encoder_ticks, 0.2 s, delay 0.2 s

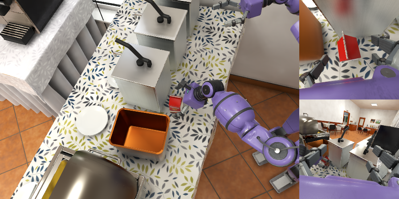R joints -35 15 66 141 -79 28 -32, 267 -523 380, 98 -20 -7, -20 -98 -5, 128. L joints 87 -2 -74 66 -152 59 54, 546 -379 75, 48 -41 -78, -65 -76 -1, 128. Torso joints 461. Camera 758 159 1194, -8 -48 -87, -91 40 -14
1651,2213,2794,3655,1154,2362,1684,128,3043,2024,1208,2795,317,2720,2666,128,461

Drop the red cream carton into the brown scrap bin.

1652,2213,2794,3654,1156,2363,1682,128,3043,2013,1206,2763,321,2697,2656,128,461
